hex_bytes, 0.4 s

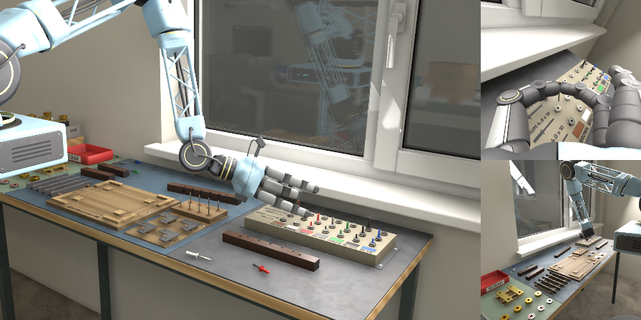R 159 424 1180, 95 32 -3, 4 -21 -98, 0, tips 0 -13 158, 30 95 176, 0 7 160, -30 94 177. Camera 509, 1 27 96, 100 -2 0

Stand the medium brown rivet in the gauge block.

7807F68098057E57FAFFF800800800800800800800800800800800800
